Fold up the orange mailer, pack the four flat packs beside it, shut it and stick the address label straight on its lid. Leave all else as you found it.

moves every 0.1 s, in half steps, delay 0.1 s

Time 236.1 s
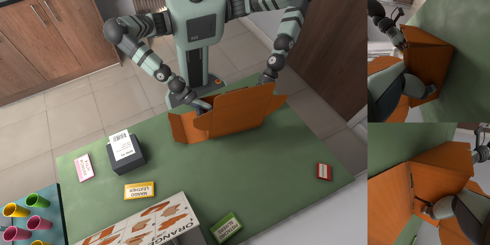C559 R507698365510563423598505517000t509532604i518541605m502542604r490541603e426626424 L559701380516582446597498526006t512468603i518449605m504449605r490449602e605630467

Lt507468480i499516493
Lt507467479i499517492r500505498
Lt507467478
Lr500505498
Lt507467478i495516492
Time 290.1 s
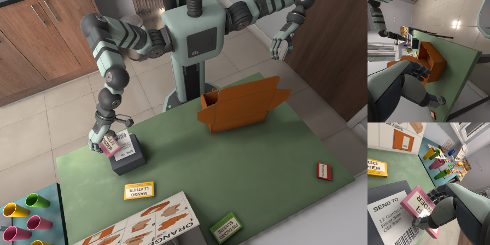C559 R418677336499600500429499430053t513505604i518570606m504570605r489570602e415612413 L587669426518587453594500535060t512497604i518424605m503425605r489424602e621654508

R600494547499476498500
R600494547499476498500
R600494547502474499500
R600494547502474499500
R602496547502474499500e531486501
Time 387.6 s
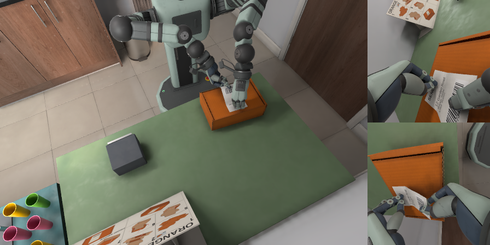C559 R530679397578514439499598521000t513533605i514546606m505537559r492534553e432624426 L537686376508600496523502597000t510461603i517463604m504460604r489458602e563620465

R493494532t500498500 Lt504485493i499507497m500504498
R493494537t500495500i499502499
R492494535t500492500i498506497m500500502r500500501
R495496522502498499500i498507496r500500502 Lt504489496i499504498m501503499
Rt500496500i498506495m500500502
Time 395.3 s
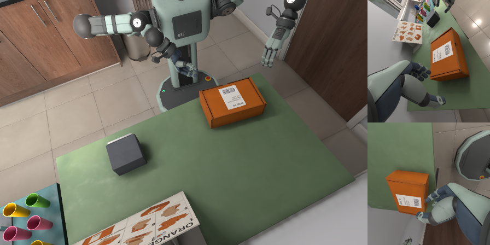C559 R497664405587514453496598521017t513519605i513560606m505537563r492534555e393628438 L570661413507600494562500579060t513497604i517424605m503424605r490424602e589613504

L469506473500488500500t500493500i500505500m500505500r500504500
L461508465500484500500
L461508465500484500500t500494500i500505500m500505500r500504500
L464508466500486500500t500495500i500505500m500505500r500505500
L462506467500486500500t500495500i500505500m500505500
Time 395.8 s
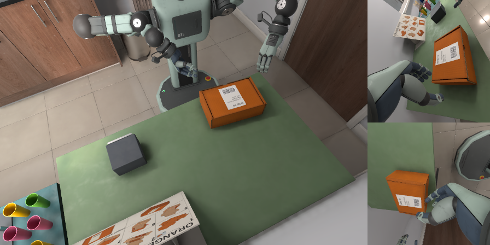C559 R497664404587514453496598521017t513519605i513560606m505537563r492534555e393628438 L563663406508600496553500585049t513491604i517429605m503429605r490428602e585612498

L462508467500484500500i500505500m500505500r500505500
L462508467498484501500t500496500i500505500m500506500r500505500
L465508468498484501500t500497500i500505500m500506500r500505500
L465506468500486500500t500497500i500505500m500506500r500505500
L464506466500486500500t500497500i500505500m500506500r500505500
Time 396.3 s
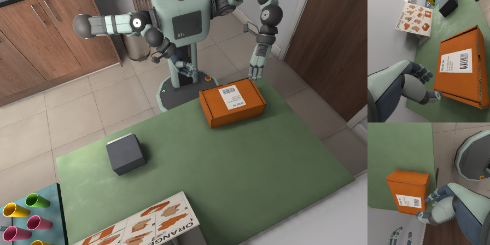C559 R497664404587514453496598521017t513519605i513560606m505537563r492534555e393628438 L553665396508600497540500592035t513485604i517436605m503437606r490435602e577610488

L464508466498484501500t500497500i500505500m500506500r500505500
L466512470498486501500t500497500i500505500m500506500r500506500
L467518472500488500500t500497500i500505500m500506500r500506500
L469524473500490500500t500496500i500505500m500506500r500506500
L472532478500494500500i500505500m500506500r500506500
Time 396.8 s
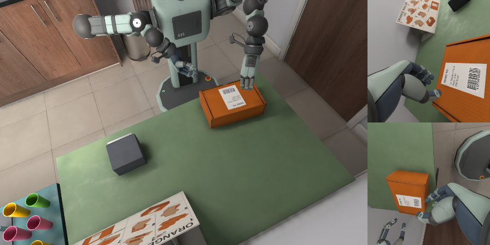C559 R497664405587514453496598521017t513519605i513560606m505537563r492534555e393628438 L543668387509600498528500596023t513481604i517444605m503446606r490443602e568610478

L474538483t500496501i500506500m500506500r500506500
L479540488t500496501i500506500m500506500r500506500
L481542489t500495500i500506500m500506500r500506500
L481542489t500493500i500506500m500505500r500506500
L488534494t500493499i500506499r500506500e501522479
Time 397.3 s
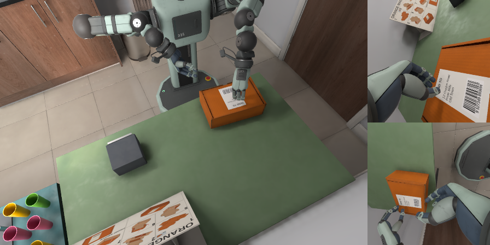C559 R497664404587514453496598521017t513519605i513560606m505537563r492534555e393628439 L537679382509600498525500597009t513475605i517452606m503455606r490452603e564614471

L497524499t500494499m500502499
L504518503498498501500t500494500i500503500
L502518504
L501518502500500500500t500496500
L501526502t500496499i500502500m500501500
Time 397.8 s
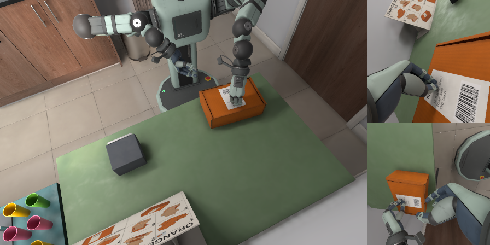C559 R497664405587514453496598520017t513519605i513560606m505537563r492534555e393628439 L535685381508600497524501597000t513468605i517458605m503458605r490458603e564617468

Lt501488496i500507498m501503499
L503526501t503481492i499511496m501505498
hold
hold
Lm500504498
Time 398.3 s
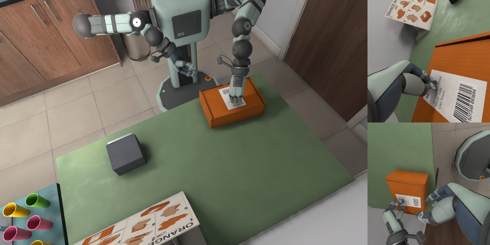C559 R497663405587514453496598520017t513519605i513560606m505537563r492534555e393628438 L535686382508600497525501597000t511465604i517461604m504460605r490458603e564618468

Lt504482492
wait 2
Lt504480492i500509496
L506518499t504481492i500508496
L507486501t503493497i501496501m500494501r499492501
L512450506500502500500t501516501i500478504m499479503r499480502
L525430526498510501500t501533501i499463502m499467500r500472500
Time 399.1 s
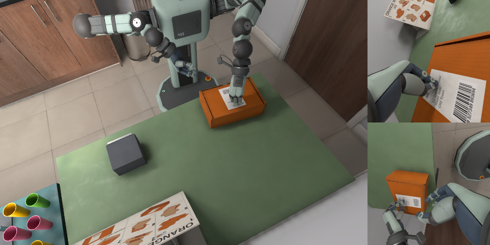C559 R497664404587514453496598521017t513519605i513560606m505537563r492534555e393628438 L535685381509600499524499597000t511463603i520463604m503459605r490457603e564617468

L546434549497518499500t500534501i499466500
L560454560499522498500t500522500i499479498m500483498
L565466562500522500500t501509499i499492498m501493499r500491499
L567472561501522502500r500494499
R500500500 L567472561502524499500
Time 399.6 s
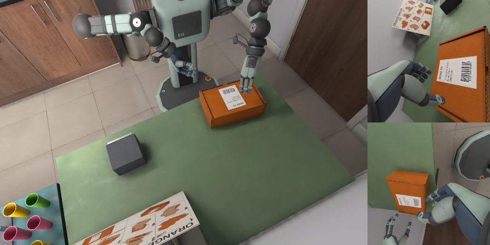C559 R497663405587514453496598520017t513519605i513560606m505537563r492534555e393628439 L548671393508600496539500592058t512496605i518425606m503426605r490428603e575612483

L565472562502524499500e545508556
L563470563500522500500e540512556
L565472562500522500500e532510553
L561474557500522500500
L536482534502514499500
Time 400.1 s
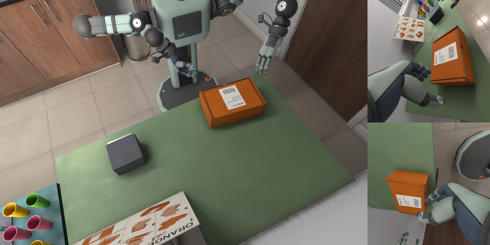C559 R497664405587514453495598521017t513519605i513560606m505537563r492534555e393628439 L566663409507600494558500581060t513497604i518424605m504425605r490424602e587613500

L512494512
hold
hold
L474508479500512500500t500496500i500503500m500502500r500502500
L452518454501526502500t500493500i500506500m500505500r500505500
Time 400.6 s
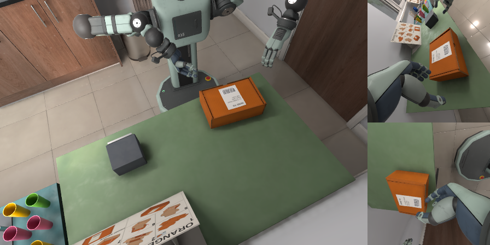C559 R497664404587514453496598521017t513519605i513560606m505537563r492534555e393628439 L570661413507600495564500577060t513497604i518424605m504425605r490424602e588614504

L442522443503532501500i500506500r500505500
L442522443503534501500t500494500i500506500m500505500r500505500
L443522445501534502500i500504500m500505500r500505500
L446522446501532502500t500495500m500501500
L446520446501532502500t499500500m500501500r500501500
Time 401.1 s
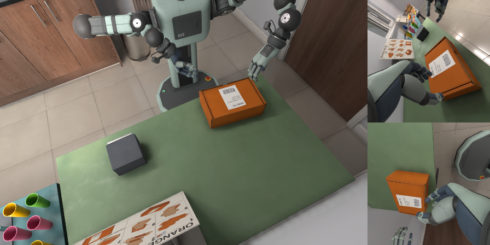C559 R497664404587514453495598521017t513519605i513560606m505537563r492534555e393628438 L556667399504600495583499556045t513489604i518432605m504431605r490430602e580615485

L444522447503532501500t500497500i500502500m500501500r500501500
L445528449503528501500t500491499i499506500m500504499
L446534453501526502500t500501500i499500500m500502500
L453548462500518500500t500502500i500499500
L460560472500508500500
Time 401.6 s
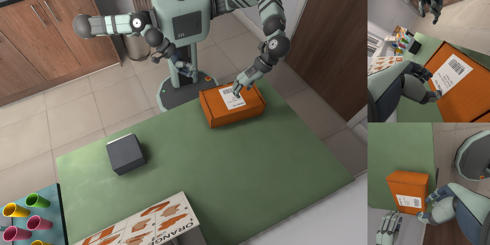C559 R497664404587514453496598521017t513519605i513560606m505537563r492534555e393628439 L541675384501600497595500531035t513483604i517436605m504434605r490432602e566624464

L478550486
L495534498498500501500
L502526504
L502526504
L502524504
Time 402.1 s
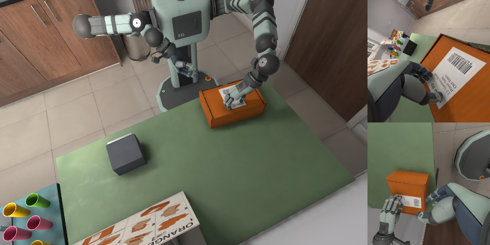C559 R497663405587514453496598520017t513519605i513560606m505537563r492534555e393628439 L536686380501600496596500527041t513487604i518434605m504434605r490433602e564630458

Lt500501501
Li500499501m500499500
hold
Li500498501
hold
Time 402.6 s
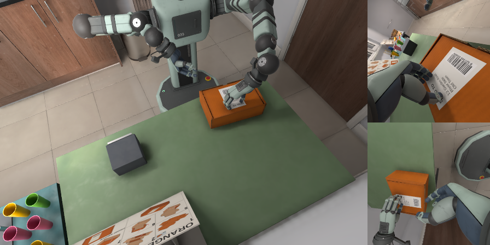C559 R497664405587514453496598520017t513519605i513560606m505537563r492534555e393628438 L535686380501600495596500527041t512488605i517435605m503433605r490433602e564631458

L504522503
L505504502
L504484509i501497500
L494480538t501501500
L485486567i501500500
L488514554i500501500
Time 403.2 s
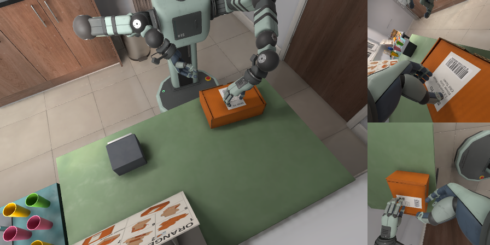C559 R497664404587514453496598521017t513519605i513560606m505537563r492534555e393628438 L535684385501600497596500527043t513488605i518432605m503433605r490433602e565628461

L497538521e521516501
L501534502
L502520499t499499500
L502502499t499498500i499500500
L501482506
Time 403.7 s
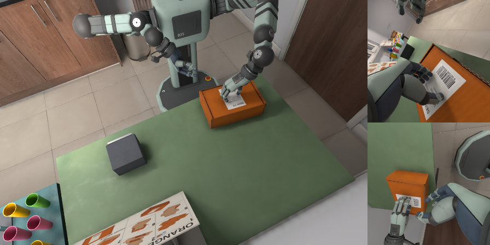C559 R497663405587514453496598520017t513519605i513560606m505537563r492534555e393628438 L533686390501600496596500527044t513490605i518433605m503433605r490433602e571626465

L492478535
L484486563
L488514550
L498538519
L501534502
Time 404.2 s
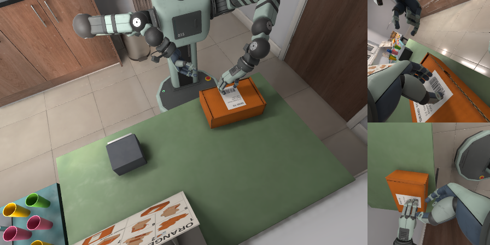C559 R497663405587514453496598520017t513519605i513560606m505537563r492534555e393628439 L531686399502600496596500527042t513488605i517433605m503433605r490433602e575622472

L503516501t500502500i500498500m500498500r500498500
L505480502t500506500i500493500m500495500r500495500
L516442506t500510500i501488500m500491500r500492500
L537424518t500508500i500491500r500493500
L562436532t500504500i500496500
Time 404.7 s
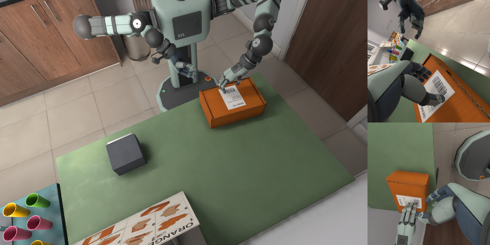C559 R497664404587514453495598521017t513519605i513560606m505537563r492534555e393628438 L534679399501600497596499527056t513495605i518425605m503427605r490427602e575620473

L577452536i500501500
L584460537
L586464536i500501500
L586464536
L583466538
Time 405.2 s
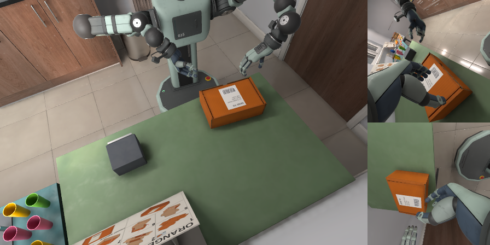C559 R497664404587514453496598521017t513519605i513560606m505537563r492534555e393628439 L555667408501600496596500527060t513497605i518424605m503424605r490424602e581615486

L577468536
L549478523
hold
L499500503
hold
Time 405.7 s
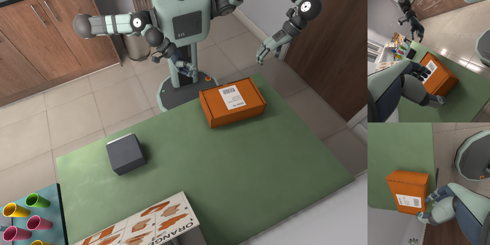C559 R497664404587514453495598520017t513519605i513560606m505537563r492534555e393628439 L568661414501600496596500527060t513497605i518424605m503424605r490424602e583613492

hold
hold
hold
hold
hold
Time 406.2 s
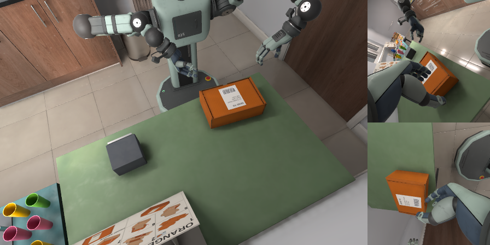C559 R497664404587514453495598521017t513519605i513560606m505537563r492534555e393628439 L568661414501600497596500527060t513497605i518424605m503424605r490424602e583613492

hold
hold
hold
hold
hold
